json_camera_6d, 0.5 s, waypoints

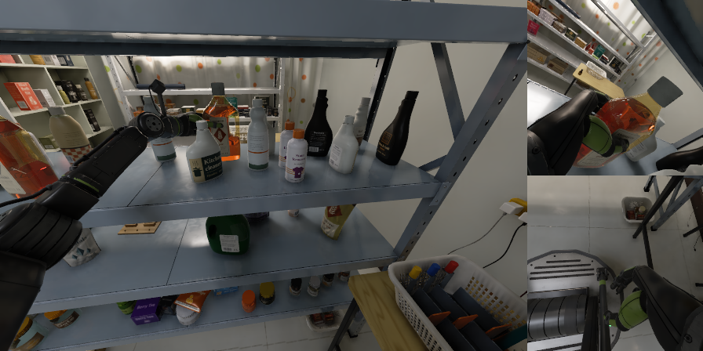R 179 853 457, -44 89 10, 34 6 94, 42, tips 14 18 124, 24 76 125, 6 76 125, -10 40 66, -21 39 60. L -164 -185 617, 90 1 44, 39 47 -79, 55, tips 15 -12 124, 21 -81 125, 4 -83 125, -13 -84 121, -28 -85 109. Base. Head -7 30. Camera 1435, 0 -87 -50
{"right": {"position": [0.179, 0.853, 0.457], "rotation": [-0.832, -0.445, 0.330, 0.339, 0.064, 0.939], "gripper": 0.042, "thumb": [0.014, 0.018, 0.124], "index": [0.024, 0.076, 0.125], "middle": [0.006, 0.076, 0.125], "ring": [-0.010, 0.040, 0.066], "little": [-0.021, 0.039, 0.060]}, "left": {"position": [-0.164, -0.185, 0.617], "rotation": [0.214, -0.882, -0.421, 0.386, 0.472, -0.793], "gripper": 0.055, "thumb": [0.015, -0.012, 0.124], "index": [0.021, -0.081, 0.125], "middle": [0.004, -0.083, 0.125], "ring": [-0.013, -0.084, 0.121], "little": [-0.028, -0.085, 0.109]}, "base": [0.000, 0.000, 0.000], "head": [-0.121, 0.520]}

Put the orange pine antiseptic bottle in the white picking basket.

{"right": {"position": [0.179, 0.853, 0.457], "rotation": [-0.832, -0.445, 0.331, 0.339, 0.064, 0.939], "gripper": 0.042, "thumb": [0.014, 0.018, 0.124], "index": [0.024, 0.076, 0.125], "middle": [0.006, 0.076, 0.125], "ring": [-0.010, 0.040, 0.066], "little": [-0.021, 0.039, 0.060]}, "left": {"position": [-0.164, -0.198, 0.612], "rotation": [0.215, -0.884, -0.415, 0.392, 0.467, -0.793], "gripper": 0.040, "thumb": [0.018, -0.053, 0.112], "index": [0.020, -0.060, 0.121], "middle": [0.005, -0.070, 0.122], "ring": [-0.013, -0.078, 0.121], "little": [-0.028, -0.081, 0.109]}, "base": [0.000, 0.000, 0.000], "head": [-0.121, 0.520]}
